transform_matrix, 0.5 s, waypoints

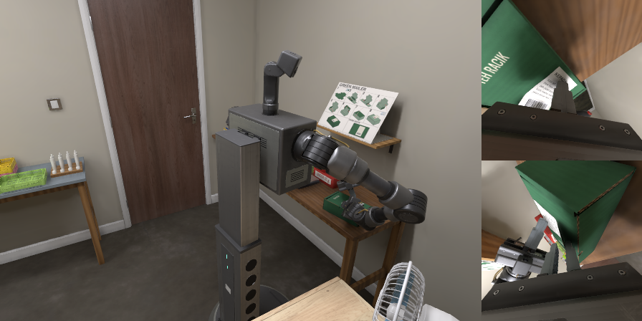R 499 -125 90, 65 65 -39, -50 -3 -87, 14. L 581 -114 86, 15 -48 -87, 62 -63 46, 0. Base. Camera -690 -865 928, 52 75 -41, 82 -57 -1
right matrix: 0.576 -0.496 0.650 0.499 -0.758 -0.027 0.651 -0.125 -0.305 -0.868 -0.392 0.090; gripper: 0.014
left matrix: 0.767 0.624 0.149 0.581 0.608 -0.634 -0.478 -0.114 -0.204 0.457 -0.866 0.086; gripper: 0.000
base: 0.000 0.000 0.000

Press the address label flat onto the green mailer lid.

right matrix: 0.583 -0.511 0.632 0.476 -0.744 -0.024 0.667 -0.160 -0.326 -0.859 -0.394 0.110
left matrix: 0.765 0.627 0.146 0.580 0.610 -0.634 -0.474 -0.113 -0.205 0.452 -0.868 0.086
